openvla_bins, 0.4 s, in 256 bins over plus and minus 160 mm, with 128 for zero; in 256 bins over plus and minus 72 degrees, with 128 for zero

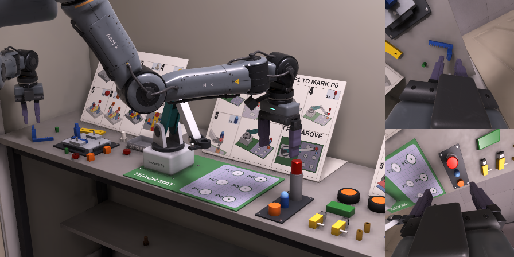R 221 47 1581, 3 94 33, 63 24 -74, 94. L -558 -32 2131, 2 95 32, -97 10 -23, 29. Base. Camera 732, -3 -94 -33

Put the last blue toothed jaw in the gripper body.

128 128 128 128 128 128 255 128 133 130 128 129 128 78 128 128 128
